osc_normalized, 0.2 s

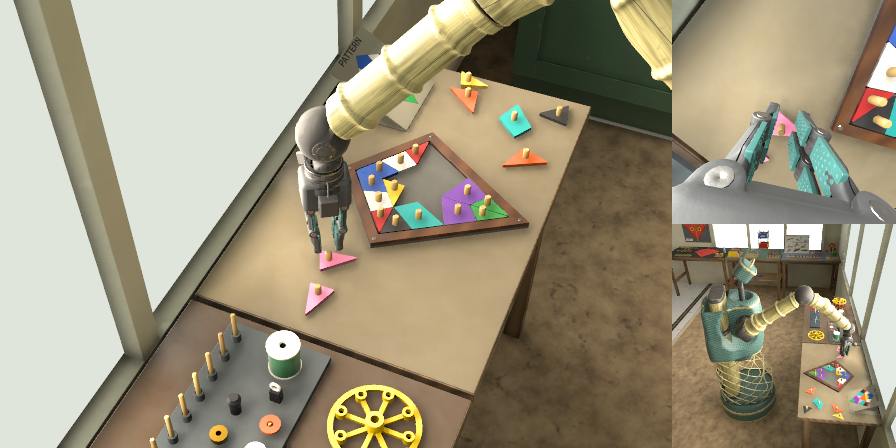R 806 -269 54, 0 1 -100, -92 -39 0, 24. Base. Camera 523 787 1281, 16 -65 -74, -97 -23 -2

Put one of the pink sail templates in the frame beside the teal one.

[0.001, -0.001, -0.071, 0.000, 0.000, 0.000, 0.57, 0.000, 0.000, 0.000]
